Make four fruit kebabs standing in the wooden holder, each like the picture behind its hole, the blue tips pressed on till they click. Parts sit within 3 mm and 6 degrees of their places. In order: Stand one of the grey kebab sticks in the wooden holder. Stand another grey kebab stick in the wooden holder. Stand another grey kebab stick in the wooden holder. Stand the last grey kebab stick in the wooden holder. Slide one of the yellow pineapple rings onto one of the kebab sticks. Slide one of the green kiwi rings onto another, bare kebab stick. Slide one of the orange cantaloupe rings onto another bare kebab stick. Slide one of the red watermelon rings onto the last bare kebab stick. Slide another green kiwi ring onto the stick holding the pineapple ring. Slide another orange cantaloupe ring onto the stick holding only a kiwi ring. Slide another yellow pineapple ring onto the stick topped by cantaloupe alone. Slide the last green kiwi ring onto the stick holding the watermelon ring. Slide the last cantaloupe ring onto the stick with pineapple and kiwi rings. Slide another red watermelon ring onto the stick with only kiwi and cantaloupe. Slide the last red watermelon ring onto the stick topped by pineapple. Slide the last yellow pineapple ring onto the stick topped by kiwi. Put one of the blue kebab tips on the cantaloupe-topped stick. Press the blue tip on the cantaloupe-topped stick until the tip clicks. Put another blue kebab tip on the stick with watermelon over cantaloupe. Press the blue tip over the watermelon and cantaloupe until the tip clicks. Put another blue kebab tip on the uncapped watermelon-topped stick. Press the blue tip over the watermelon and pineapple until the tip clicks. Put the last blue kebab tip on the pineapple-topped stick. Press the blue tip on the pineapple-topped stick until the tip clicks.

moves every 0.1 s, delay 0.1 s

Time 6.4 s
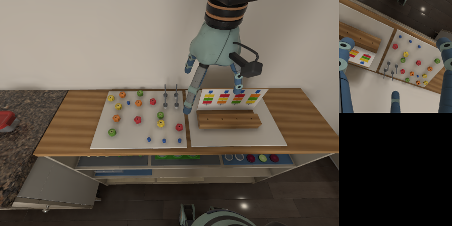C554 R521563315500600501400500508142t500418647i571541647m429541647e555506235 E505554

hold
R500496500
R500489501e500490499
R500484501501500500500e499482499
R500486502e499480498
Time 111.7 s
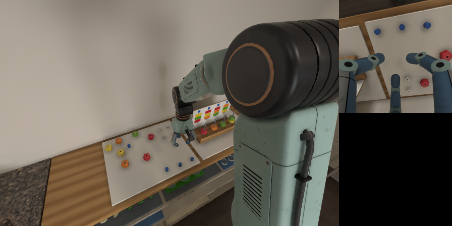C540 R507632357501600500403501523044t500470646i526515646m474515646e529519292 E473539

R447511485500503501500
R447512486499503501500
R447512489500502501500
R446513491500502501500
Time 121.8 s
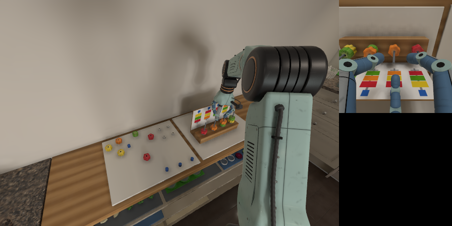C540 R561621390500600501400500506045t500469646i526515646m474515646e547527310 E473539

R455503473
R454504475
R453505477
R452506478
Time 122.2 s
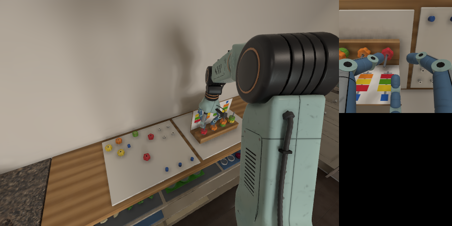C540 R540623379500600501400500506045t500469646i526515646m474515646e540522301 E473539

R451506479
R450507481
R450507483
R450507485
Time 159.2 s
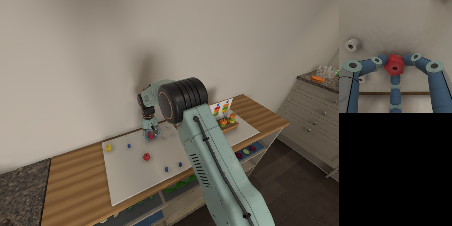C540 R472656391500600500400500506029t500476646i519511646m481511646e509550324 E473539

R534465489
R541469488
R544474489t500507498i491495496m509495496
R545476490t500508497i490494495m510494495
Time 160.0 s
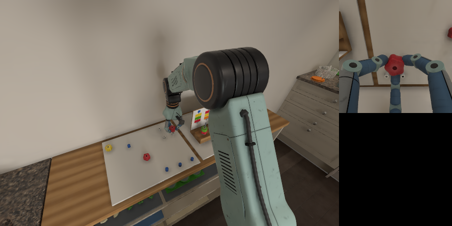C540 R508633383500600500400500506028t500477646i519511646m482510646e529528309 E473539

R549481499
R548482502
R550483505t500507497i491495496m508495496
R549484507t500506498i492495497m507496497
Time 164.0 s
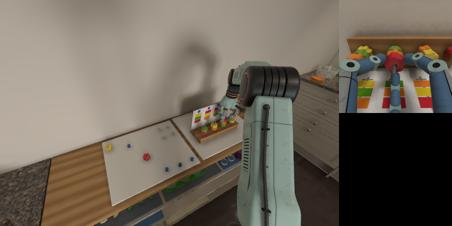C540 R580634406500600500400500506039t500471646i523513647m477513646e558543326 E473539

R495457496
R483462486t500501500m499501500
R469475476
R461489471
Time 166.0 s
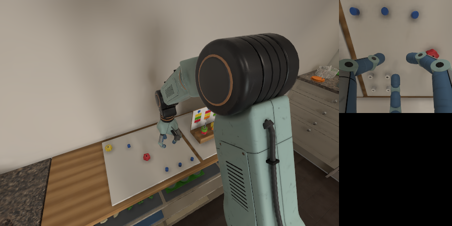C540 R492638362501600500400501506043t500471646i526515647m475515646e522524300 E473539

R453519488
R458518491
R465516493
R477513495
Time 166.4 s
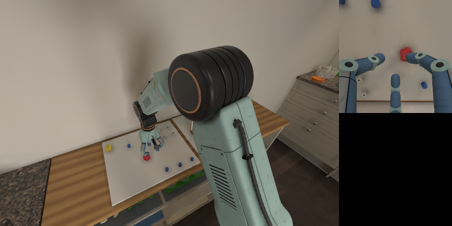C540 R473646357501600500400501506043t500471646i526515647m475515646e513529303 E473539

R487510498
R495505500
R499501500
R500500500
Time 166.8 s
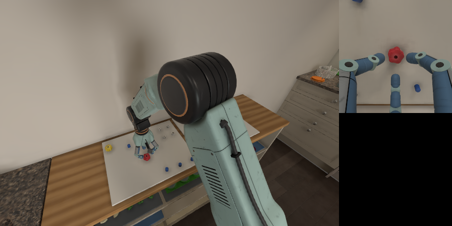C540 R470649357500600500400500506043t500471646i526515647m475515646e510531304 E473539

hold
R500501500
R500506501
R499513501
R499519501
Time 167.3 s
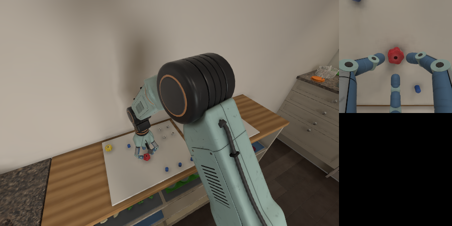C540 R469651357500600500400500506043t500471646i526515647m475515646e510531305 E473539

R500520500
R500517500
R500512500
hold
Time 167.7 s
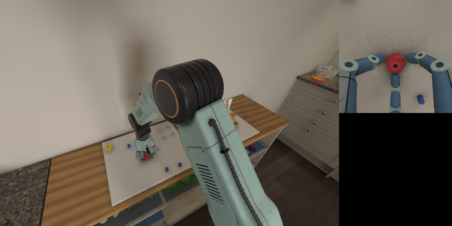C540 R469659357500600500400500506043t500471646i526515647m475515646e507536308 E473539

hold
R500500500
hold
Rt500504500i495497500m504498500
hold
Rt500504500m504498500
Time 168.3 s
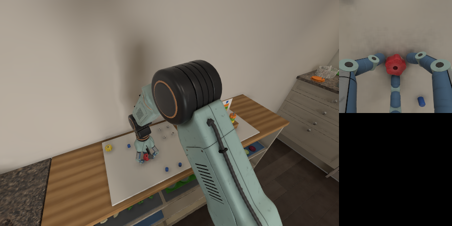C540 R469659357500600500400500506039t500473646i524514647m476514646e507536308 E473539

Rt500504500i495497500m504498500
Rt500504500i495497500m504498500
Rt500499500i499500500m504497500
Rt500502499i497498498m502498499
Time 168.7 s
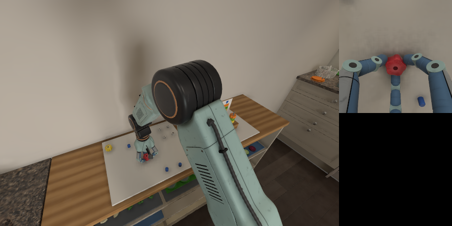C540 R469659357500600500400500506031t500476647i520512647m480512647e507536308 E473539

Rt500505498i493496496m506496497
R500499500t500507497i491495496m507497496
R501493500t500507498
R504484500
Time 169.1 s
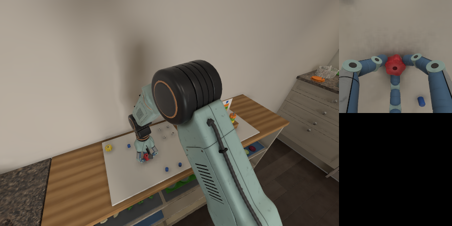C540 R469659357500600500400500506029t500476646i519511646m481511646e507535308 E473539

R515473501i493495497
R527464504
R537465506
R542470508i491495496m507495497
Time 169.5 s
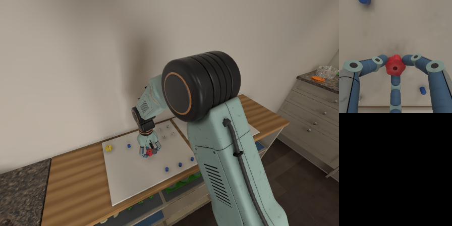C540 R478646358500600501400500506029t500477646i519511646m481511646e516527302 E473539

R543474510t500507497i490494496m508495497
R545477512t500508496i489494495m509494496
R546479514t500508497m510495496
R546481515
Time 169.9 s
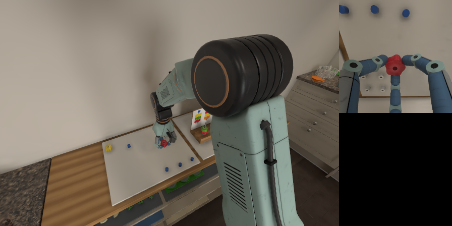C540 R497635363499600500400499506028t500477646i519511646m481511646e527522298 E473539

R547482516
R547483518
R546483519
R545485520
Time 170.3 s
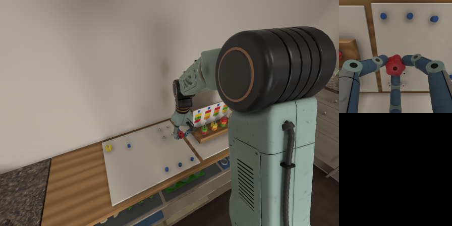C540 R518627370500600500400500506028t500477646i519511646m481511646e534520297 E473539

R546486522i490493496
R545486524
R545487525
R544488526
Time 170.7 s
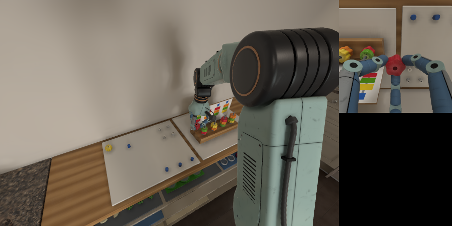C540 R538621379500600500400500506028t500477646i519511646m481511646e540522302 E473539

R543489527500500500500
R541490528t500507497i491494496m508495497
R538493528t500508497i490493495m509494496
R531496524
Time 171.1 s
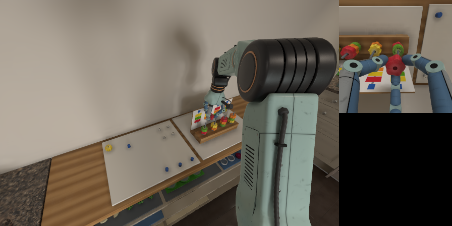C540 R554616390499600500400499506028t500477646i519511647m481511646e545526309 E473539

R521500517
R511503510t500507497i492494496m508496497
R504503505t500506498i493495497m506496498
Rt500505498m506497498
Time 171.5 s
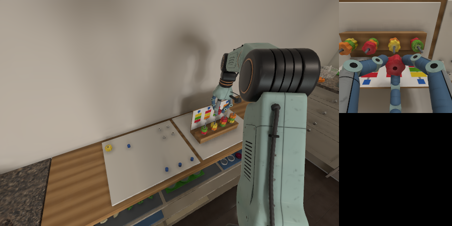C540 R564616398500600499400500506028t500477646i519510646m481511646e550532316 E473539

hold
Ri494495497
R500501500
R499508500
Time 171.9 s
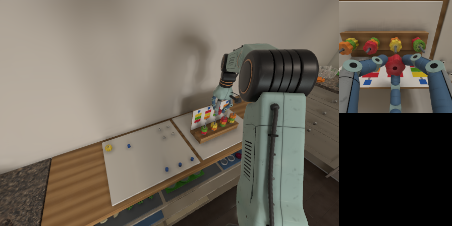C540 R565617398500600500400500506029t500477646i519510646m481511646e550532316 E473539

R498517499
R499521499t500507498i492495497m507496497
R500521500
R500519500
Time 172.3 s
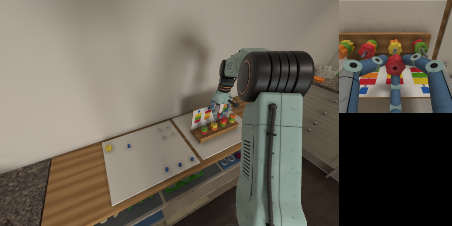C540 R564625398500600500400500506029t500477646i519510647m481511646e550533318 E473539

R499517499
R500518500
R500520500
R500519500
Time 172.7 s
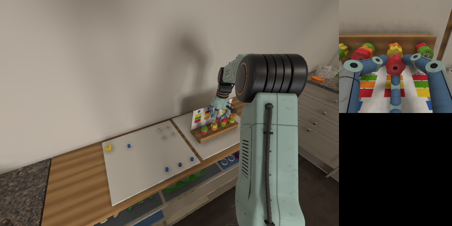C540 R564633398500600500400500506029t500477646i519511647m481511646e550536320 E473539

R500516500
R500510499
hold
Rt500507497i492495496m507495497
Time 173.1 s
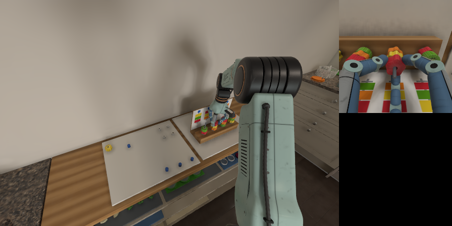C540 R564637398500600500400500506029t500477646i519511647m481511646e550537321 E473539

hold
Rt500505498i494496497m505496498
R500499500t500502499i498499499m502499499
Rt500499500i501500500m499501500
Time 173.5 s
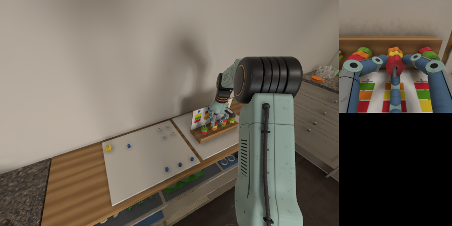C540 R564637398500600500400500506029t500477646i519511647m481511646e550537321 E473539

R500499500t500497500i503501500m497502500
R500498500t500495500i504502500m496503500
R500492500t500494500i506504500m495503500
R500483500t500497500i504503500m497502500
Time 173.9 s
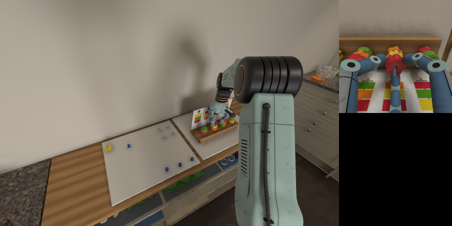C540 R564636398500600500400500506039t500472646i523513647m477514646e550536321 E473539

R499467500
R495453500m499500500
R482453497
R466461494
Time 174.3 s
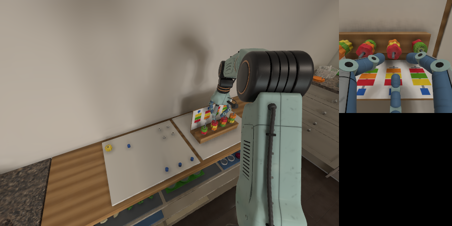C540 R560618397500600500400500506043t500471646i526515647m475515646e548531315 E473539

R454476492
R448488491
R446496490
R446501490
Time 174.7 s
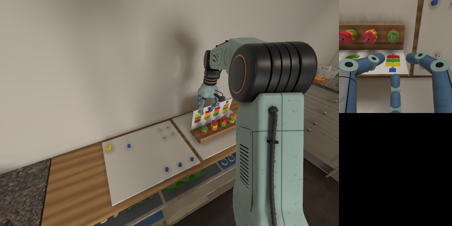C540 R539611393500600500400500506043t500471646i526515647m475515646e540527309 E473539

R445506490
R444508490
R445510490
R447511490
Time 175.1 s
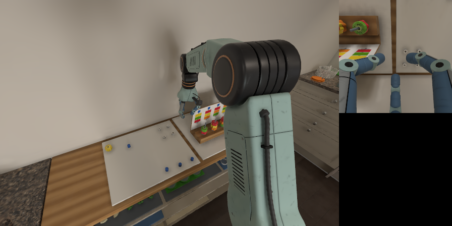C540 R515614389500600500400500506043t500471646i526515647m475515646e531527308 E473539

R447513490
R446513490
R446514491
R447515491500500500500
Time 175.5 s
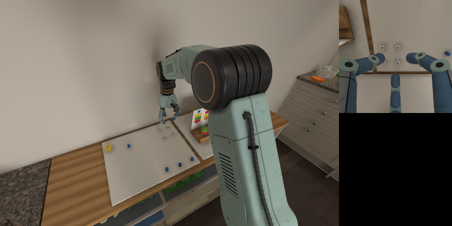C540 R491620385500600500400500506043t500471646i526515647m475515646e522530309 E473539

R447516490
R447516490
R447517490
R448518491
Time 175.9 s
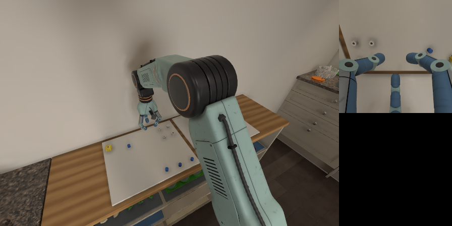C540 R468627380501600500400501506043t500471646i526515647m475515646e511536311 E473539

R448518491
R447518490
R448519490
R448519491
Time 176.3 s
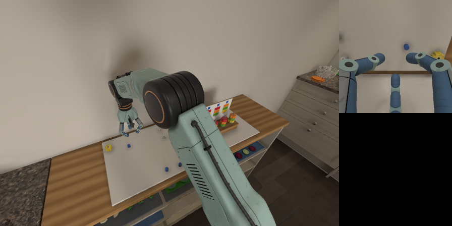C540 R445635376501600500400501506043t500471646i526515647m475515646e498546314 E473539

R448520491
R450521491
R455520492
R462519493
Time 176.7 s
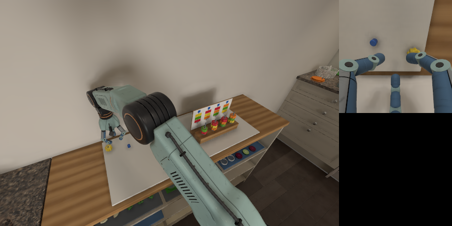C540 R423644373501600500400501506043t500471646i526515647m475515646e484562315 E473539

R475515495
R486510497
R494505499
hold
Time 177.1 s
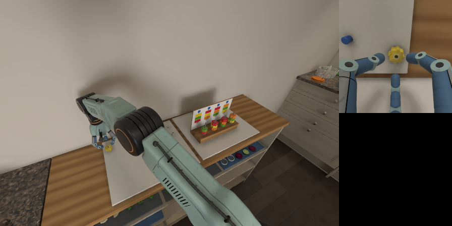C540 R415649371500600500400500506043t500471646i526515647m475515646e479569315 E473539

hold
hold
R499506501
R499513501
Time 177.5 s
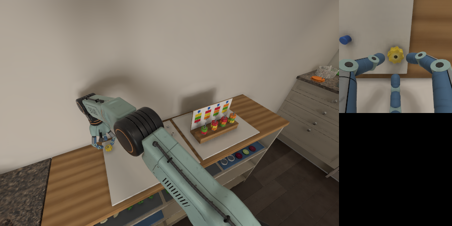C540 R415650371500600500400500506043t500471646i526515647m475515646e479570316 E473539

R499519501
R500520500
R500517500
R500511500
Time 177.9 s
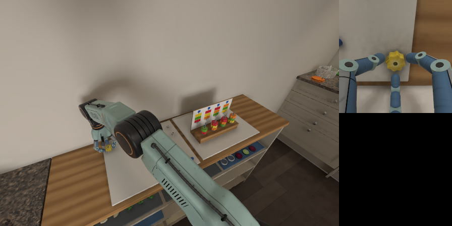C540 R415658371500600500400500506043t500471646i526515647m475515646e478573316 E473539

R500506500
hold
hold
Rt500505500i495497500m504498500
hold
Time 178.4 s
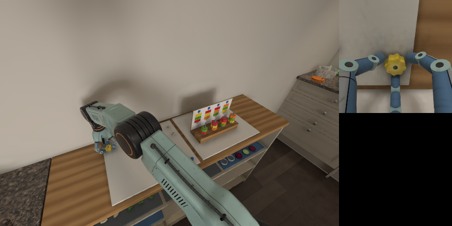C540 R415659372500600500400500506041t500472646i525514647m475514646e478574317 E473539

Rm504498500
Rt500505500i495497500m504498500
Ri495497500m504498500
Rt500499500i499500500m504498500
Rt500502499i496497498m504498499
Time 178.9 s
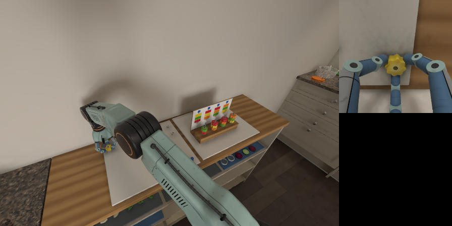C540 R415659372500600500400500506031t500476647i520512648m479512647e478574317 E473539

Rt500506497i491495495m507495496
R500499500t500509497i489494495m508495496
R502493500t500507498i492496497m506496497
R505484500t500506498
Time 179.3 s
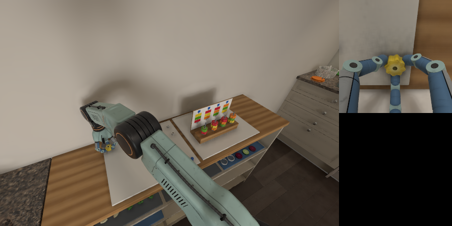C540 R415658371500600500400500506029t500477646i519511646m480511646e479573316 E473539

R518473499m507497497
R532466498i493495497
R543467498
R549473499t500507497i491494496m508495496
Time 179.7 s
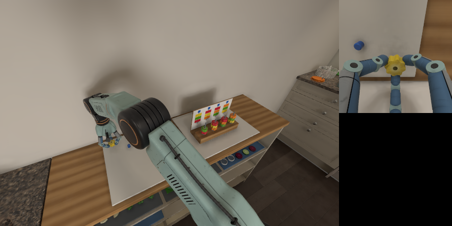C540 R427645371499600500400499506029t500477646i519511647m480512646e487556314 E473539

R550477500t500508497i490494495m509494496
R551479501i489493495m510494496
R552481502
R552483502
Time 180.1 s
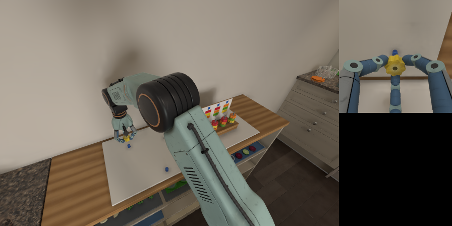C540 R450636371499600500400499506029t500477646i519511646m480511646e502540310 E473539

R552484503
R552485504
R552485506
R552486507
